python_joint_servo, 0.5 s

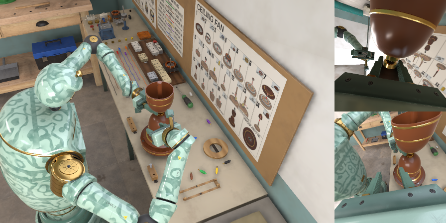R joints 86 56 -54 110 -72 84 -71, 454 -121 265, -15 86 -49, 99 17 0, 48. L joints -58 136 53 121 94 32 -20, 522 13 225, 39 -92 0, 92 39 -1, 39. Torso joints 220. Base. Camera 212 -854 1103, 27 67 -70, 93 -38 -1
right.servo_j([1.496, 0.975, -0.940, 1.927, -1.262, 1.459, -1.238])
right.gripper.move(0.048)
left.servo_j([-1.013, 2.376, 0.924, 2.114, 1.643, 0.567, -0.341])
left.gripper.move(0.039)
torso.move(0.220)
base.move(0.000, 0.000, 0.000)

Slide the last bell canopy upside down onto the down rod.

left.servo_j([-1.047, 2.383, 0.917, 2.101, 1.614, 0.590, -0.355])
